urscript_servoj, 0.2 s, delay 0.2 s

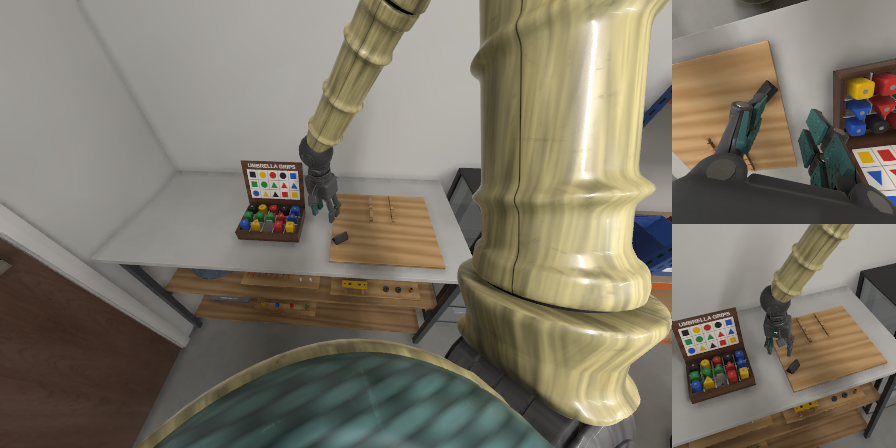R joints 149 9 9 121 -40 -31 94, 641 -226 157, 8 -11 -99, 83 56 0, 54. Torso joints 611. Base. Head -24 46. Camera 124 -34 661, 64 -28 -72, -41 -91 0
servoj([2.5981, 0.1645, 0.1544, 2.1170, -0.6974, -0.5335, 1.6358])
rq_move(132)
set_torso([0.611])
set_base([0.000, 0.000, 0.0000])
set_head([-0.4182, 0.7987])

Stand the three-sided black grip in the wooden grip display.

servoj([2.6049, 0.2064, 0.1557, 2.1516, -0.8416, -0.4862, 1.4414])
set_base([0.000, 0.000, 0.0001])
